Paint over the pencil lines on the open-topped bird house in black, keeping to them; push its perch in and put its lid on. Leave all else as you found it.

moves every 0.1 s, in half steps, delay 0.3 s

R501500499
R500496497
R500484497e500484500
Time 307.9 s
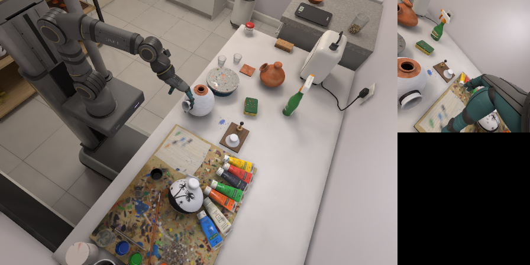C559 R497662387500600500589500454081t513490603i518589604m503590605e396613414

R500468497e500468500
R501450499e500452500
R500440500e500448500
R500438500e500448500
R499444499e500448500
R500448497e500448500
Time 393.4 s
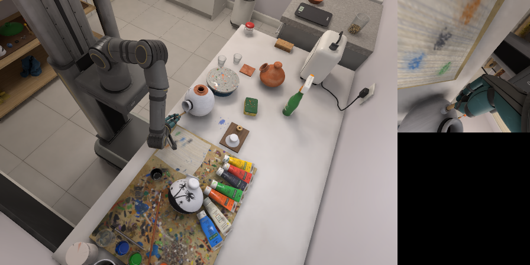C559 R493707394570514570438560549000t513532604i518545605m503541605e471621398

R508502509
R507500507
R508500506
R507500505
R505500503
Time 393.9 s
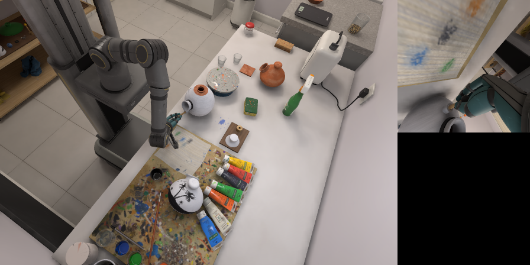C559 R495708396570514570438560549000t513532604i518545605m503541605e472621399

R504500502
hold
hold
R500500500
hold
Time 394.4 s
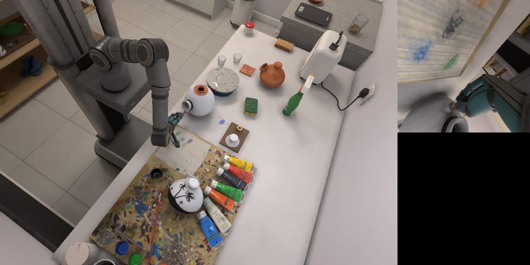C559 R496708397570514570438560549000t513532604i518545605m503541605e472620400

hold
hold
Rt499504499i500497499m500499499
Rt500501500i500499500m500499500
Rt500499500i500501500m500501500
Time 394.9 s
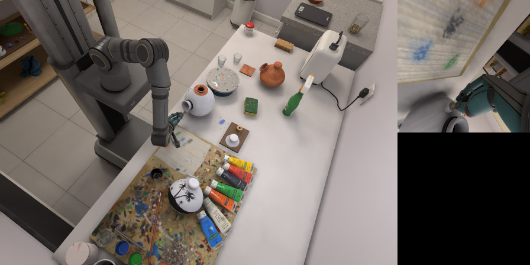C559 R496708397570514570438560549000t513532604i518545605m503541605e472621400

Rt500499500i500501500m500501500
Rt500498500i500502500m500502500
Rt500497500i500503500m500503500
Rt500494500i500506500m500509500
Rt500489500i500513499m500517500
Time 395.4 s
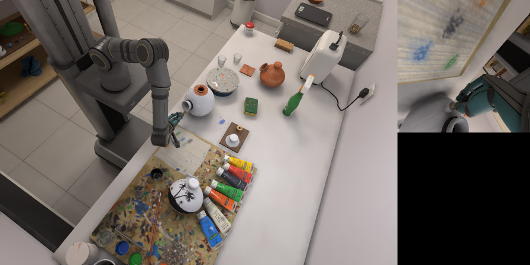C559 R496708397570514570438560549001t513531604i518546605m503542605e472621400

Ri500510500m500513500
Rt500495500
hold
Rm501501500
hold
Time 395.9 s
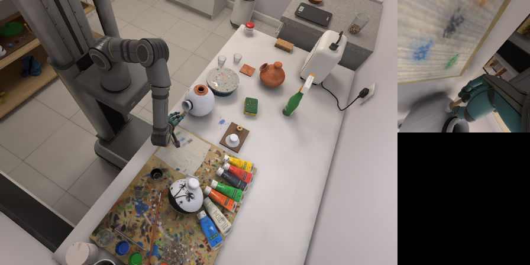C559 R496708397570514570438560549023t513521604i518558605m503557605e472621400

R497498497
R495498494
R489498491
R484498485
R474496477
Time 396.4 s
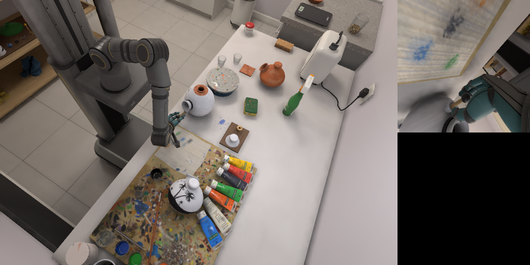C559 R496708397570514570438560549027t513520604i518559605m504559605e472621400

R468494470
R461492465
R460492464
R466494471
R477496480
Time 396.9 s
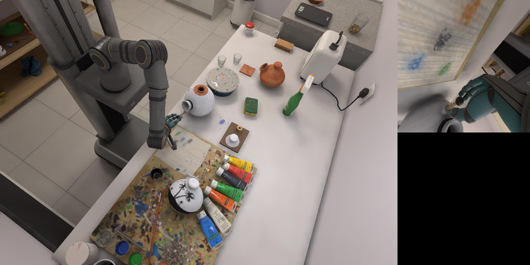C559 R492707393570514570438561549027t513520604i518559605m504559605e471621397

R488498489
hold
hold
hold
hold
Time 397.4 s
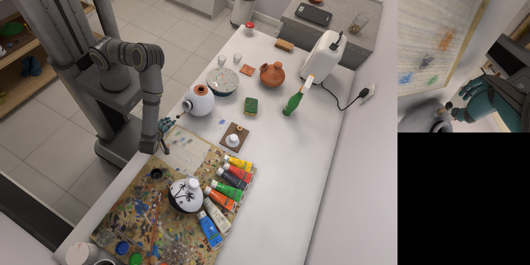C559 R485706388570514570438560550027t513520604i518559605m504559605e469621394

hold
hold
hold
R501498501
hold
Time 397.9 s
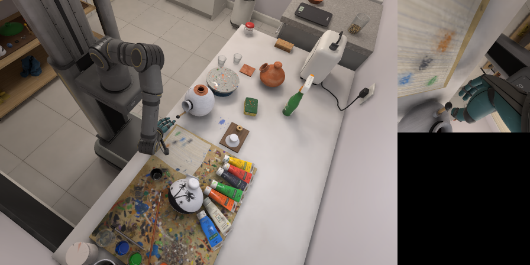C559 R485706388570514570438560549027t513520604i518559605m504559605e469621394

hold
R501500499
hold
R500496497499498499500t500494500i500506500m500506500
R500490494496496498500t500488500i500512500m500512500
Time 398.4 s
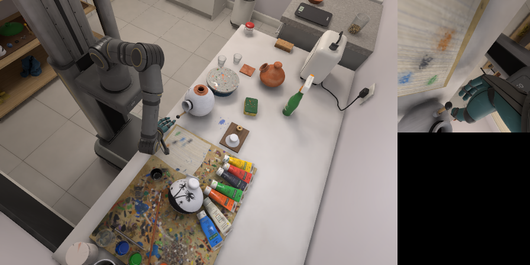C559 R485706388570514570438560549027t513520604i518559605m504559605e469621394

R503478489490492498500t500486500i500513500m500513500
R508464482483486499500
R514452477476478497500
R519444473470472497500
R530448470468470497500
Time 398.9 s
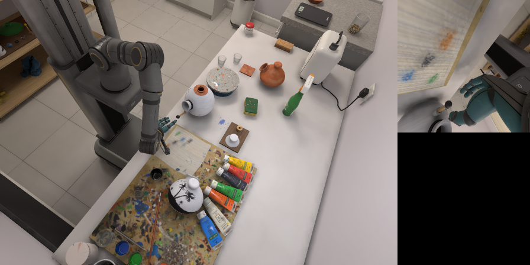C559 R486705387569515571437562548042t513513604i518567605m504567605e469620395

R541458471465468497500e505476541
R552468475465468497500
R558474475465468497500
R561476475466470495500
R561478475466470495500
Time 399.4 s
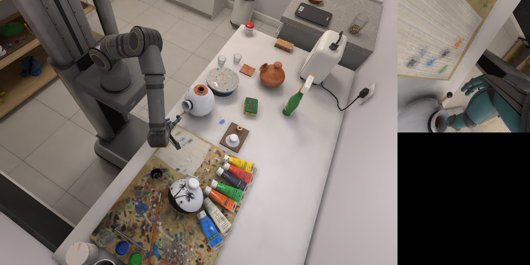C559 R490694381554531579432571519056t513505604i518573605m504573605e468612402

R559478476466470495500
R559478476465470497500
R559478476465468497500
R561478478465468497500
R561478478466468495500
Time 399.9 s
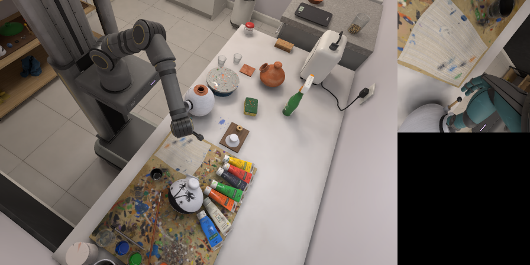C559 R503690376536550579434573483056t513505604i518573605m504573605e470611408

R559478476466470495500
R559480479466470495500
R560484484466470495500
R566492492465470497500
R571502498465468497500
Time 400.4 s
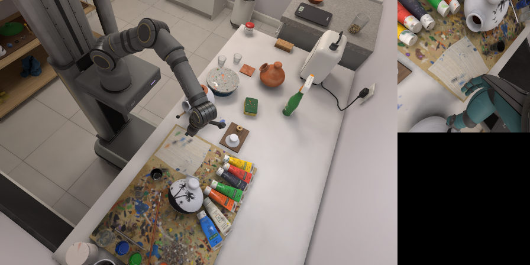C559 R516686371519569569445566449056t513505604i518573605m504573605e473613413

R575508506465468497500
R577512509466468495500
R576514510466470495500
R576514510465470494500
R576516510465470494500
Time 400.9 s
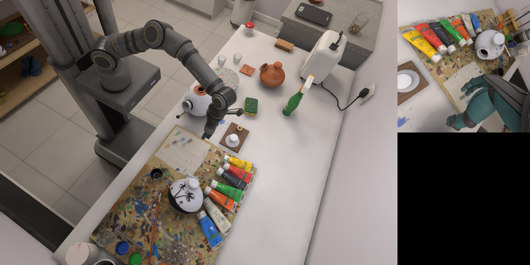C559 R530685369507585552462550422056t513505604i518573605m504573605e477617418

R576514510465468494500
R574516511466468495500
R574516511465468497500
R563522511468470497500
R546528507469474495500
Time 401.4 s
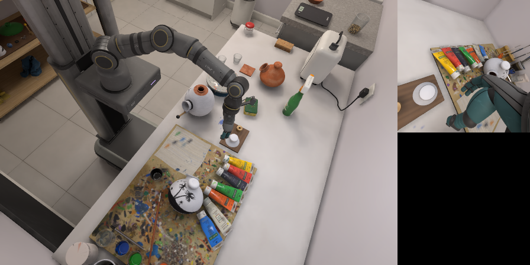C559 R547689371500596528484528405056t513505604i518573605m504573605e481625423

R525530504475478496500
R510526502483484496500
R503518500490490498500
R499510499
hold
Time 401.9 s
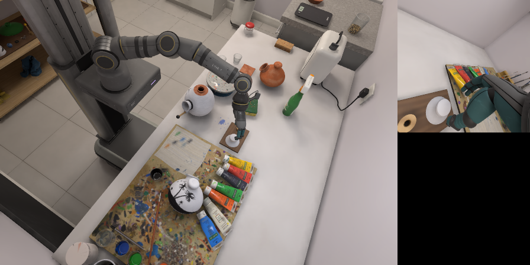C559 R559694372499600504506504400056t513505604i518573605m504573605e484634428

hold
hold
hold
hold
hold
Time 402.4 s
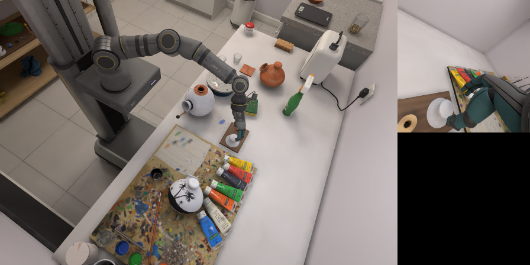C559 R560697372500600500510500401056t513505604i518573605m504573605e484634431

hold
hold
R499506499
R499514499
R499532499e507524505
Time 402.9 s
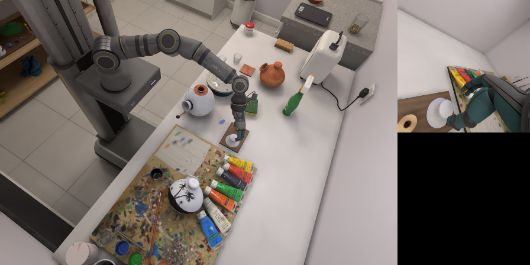C559 R560696372500600500510500401056t513505604i518573605m504573605e484634431

R499546499e508532503
R499556499e508536500
R500554500e503528497
R500546500
R499536499
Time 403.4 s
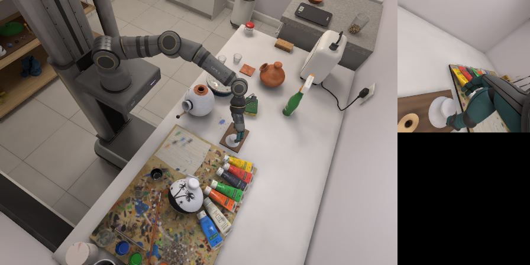C559 R560701372500600500510500401056t513505604i518573605m504573605e485637431

R499526499
R500516497
hold
R499502499
hold
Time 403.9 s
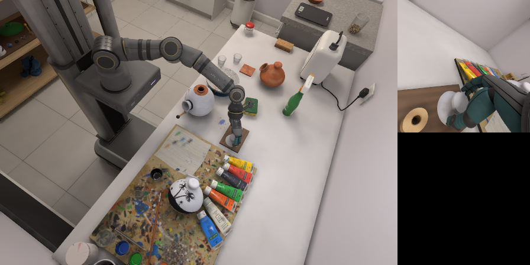C559 R560711372500600500510500401056t513505604i518573605m504573605e486643430

hold
hold
Rt500504500i500497500m500497500
Rt500507500i500495500m500495500
Ri500495500m500495500
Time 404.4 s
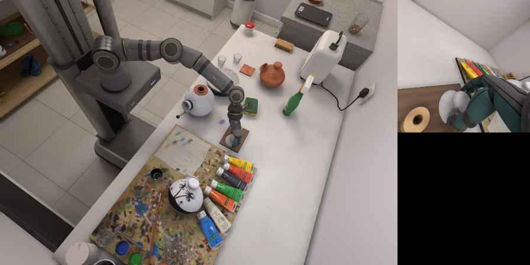C559 R560712372500600500510500401056t513505604i518573605m504573605e486643430

Rt500505500i500495500m500495500
Rt500504500i500495500m500495500
Rt499504500i500495500m500495500
Rt499504500i500495500m500495500
Rt500504500i500495500m500495500
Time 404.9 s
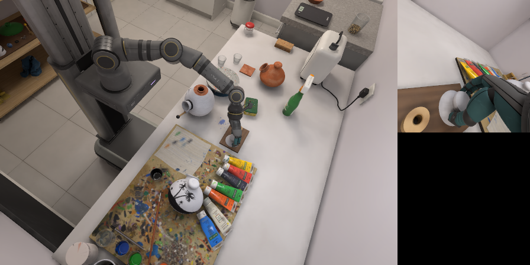C559 R560712372500600500510500401044t513512604i518568605m504568605e486643430

Rt500504500i500495500m500495500
Rt500499500i499500500m500495500
Rt500501500i499499500m499500500
Rt500506499i500496499m500500499
Rt501511498i500493499m500499499
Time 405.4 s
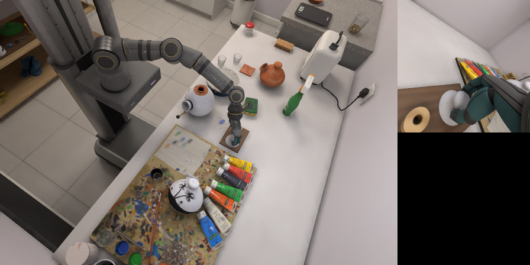C559 R560712372500600500510500401033t513516604i518562605m504561605e486643430

Rm500498499
Rm500496500
Ri500493499
Rt500509499m500496499
hold
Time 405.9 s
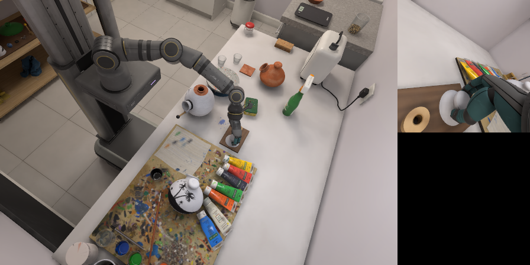C559 R560712372500600500510500401031t513517604i518560605m503560605e486643430

hold
R499494499t501510498i499493498
R499486499
R499468501
R496448504
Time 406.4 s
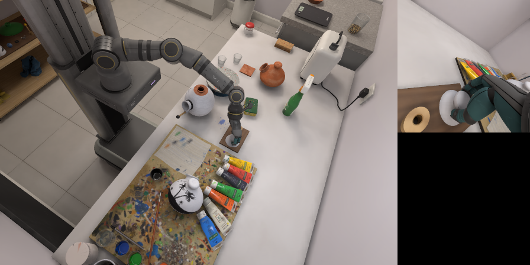C559 R560712372500600500510500401029t513518604i518559605m503559605e486643430

R492416509
R486388515
R480372523
R473370530
R459384544
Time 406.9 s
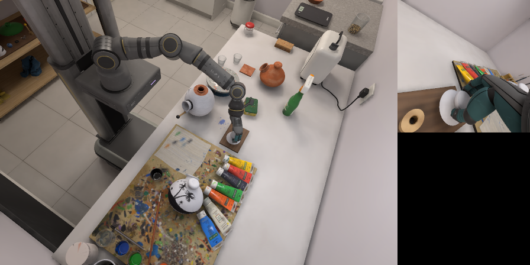C559 R559704373500600500510500401028t513518604i518559605m503559605e485638432

R446402562
R429424580
R420440590e423430585
R415454594e415438582
R415462597
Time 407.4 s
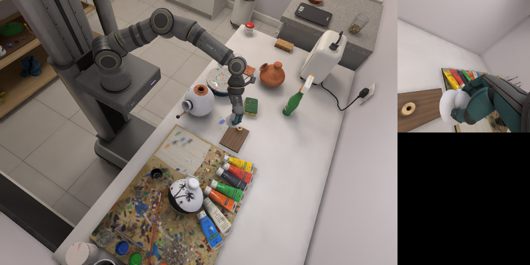C559 R554680379501600500510500401028t513518604i518559605m503559605e477619442

R414478599
R414494599
R418510592500502503500
R429516580
R447516558
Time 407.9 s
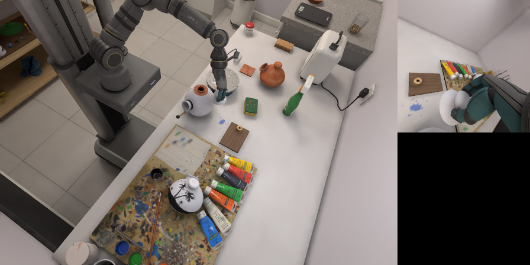C559 R536668399501600500511500401028t513518604i518559605m503559605e458605458

R464512538
R482506519
hold
hold
hold
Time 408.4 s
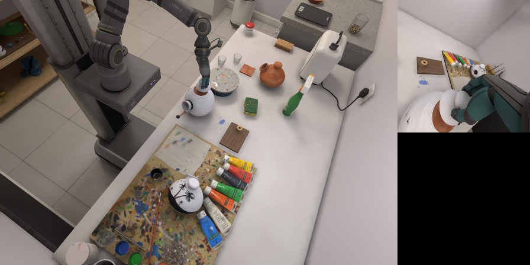C559 R520670417500600500510500400028t513518604i518559605m503559605e443600466

R500500497
Rt500509499m501496499
R500504497500500503500
R499508496500500506500
R499512496501500507500
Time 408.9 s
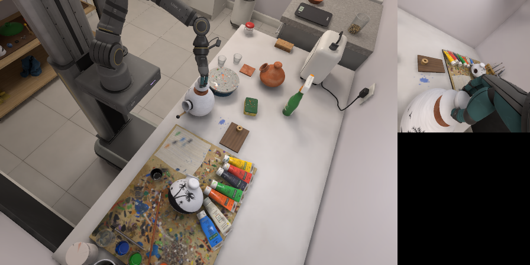C559 R519671419500600500510500400028t513518604i518559605m503559605e442600466

R499514496
R500512497
R499512499
R499512499
R500512497
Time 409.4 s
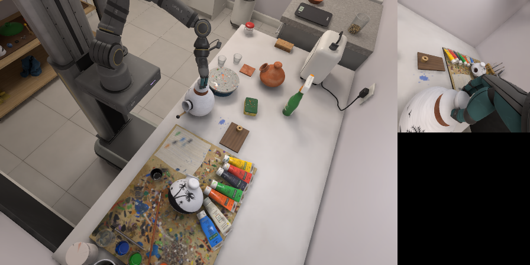C559 R519673419496600500510501400029t512518604i518559605m504559605e444601466

R500512497
R500512497
R499510499
R499508499
R500506497
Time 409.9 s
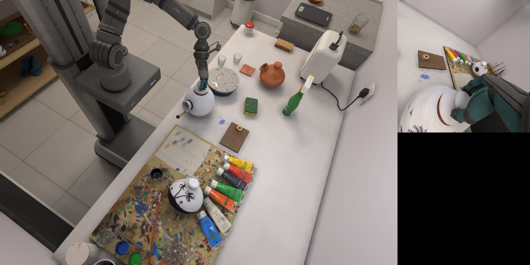C559 R519676419496600500510501400029t512518604i518559605m504559605e445602467

R500506497
R501506499
hold
R500506497
R500498497
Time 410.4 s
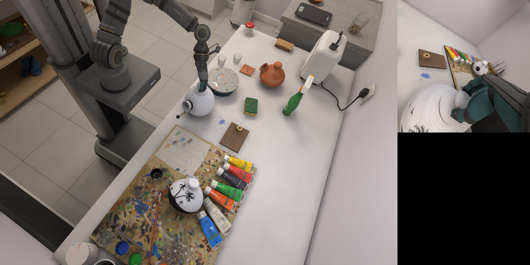C559 R519678418496600500510501400029t512518604i518559605m504559605e446603467

hold
hold
hold
hold
hold
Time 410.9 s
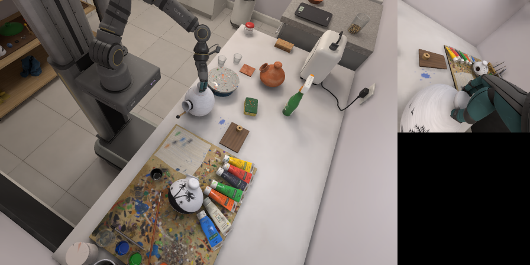C559 R519678419496600500510500400029t512518604i518559605m504559605e446603467

Rt500505499i500497499m500498499
R499500499t501500500i500499500m500499500
Rt500499500i500501500m500501500
Rt500498500i500502500m500502500
Rt500498500i500502500m500503500
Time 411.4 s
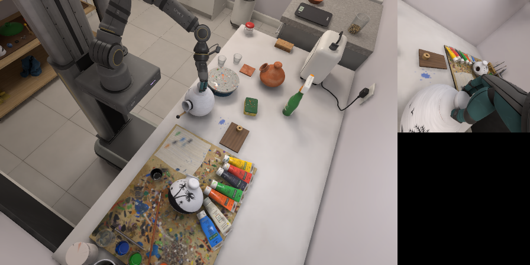C559 R519678419496600500510501400029t512518604i518559605m504559605e446603467

Rt500497500i500503500m500503500
Rt500492500i500509500m500509500
Rt500491500i500510500m500510500
Ri500508500m500508500
Rt500497500
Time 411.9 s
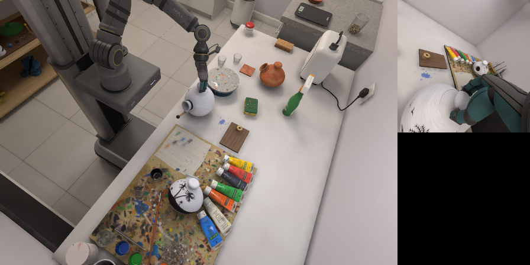C559 R519678419496600500510501400035t512514605i518562605m504562605e445603467

hold
hold
Re501492489
R500500497e502476469
Re501464450
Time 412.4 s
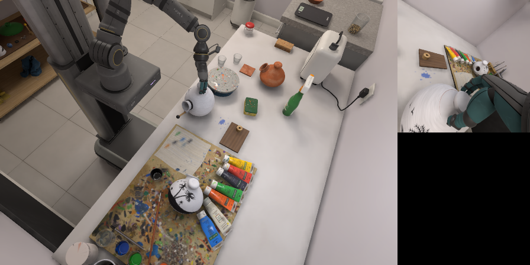C559 R519678419496600500510501400054t512506605i518572605m503572605e445603467

Re503462441
Re502466439
Re503472441
R500494497
R500490497
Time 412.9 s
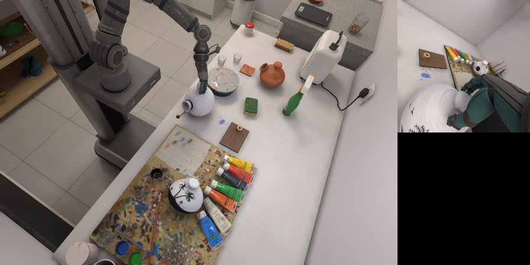C559 R519678419496600500510501400054t512506605i518572605m503572605e446598460

R499480499
R500470500
R500450500
R497434500
R480426510
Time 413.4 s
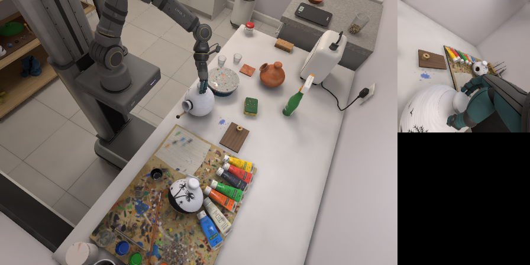C559 R519677418496600500510501400054t512506605i518572605m503572605e446594452

R457430527
R437442543
R425454551
R428464548
R435470542
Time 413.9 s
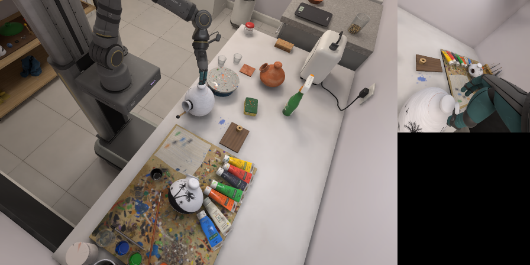C559 R516664421497600500510501400054t512506605i518572605m503572605e438589446

R452478530
R466486522
R482492510
hold
hold
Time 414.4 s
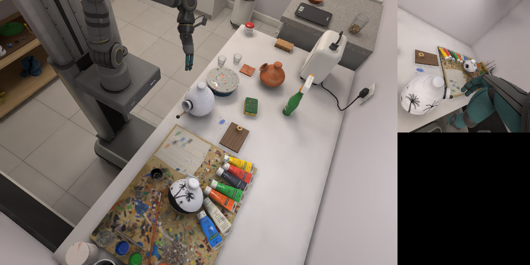C559 R501655431497600500510501400054t512506605i518572605m503572605e428584428

R499500499
hold
hold
hold
hold
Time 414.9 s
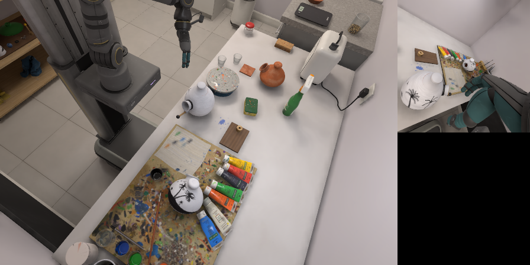C559 R499654432496600500510501400054t512506605i518572605m503572605e427584426

hold
hold
hold
hold
hold
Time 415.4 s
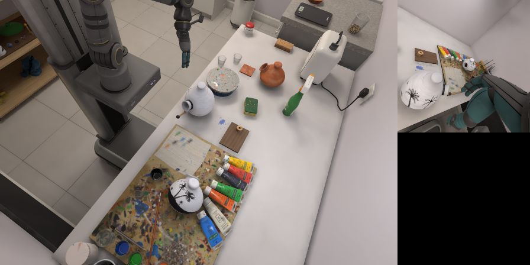C559 R499654432496600500510501400054t512506605i518572605m503572605e427584426

hold
hold
hold
hold
hold
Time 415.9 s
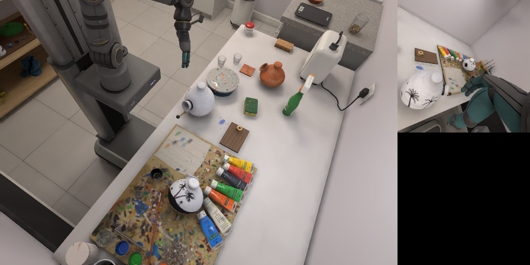C559 R499654432496600500510501400054t512506605i518572605m503572605e427584426

hold
hold
hold
hold
hold
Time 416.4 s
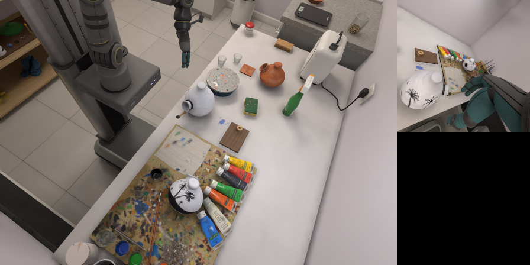C559 R499654432496600500510501400054t512506605i518572605m503572605e427584426

done
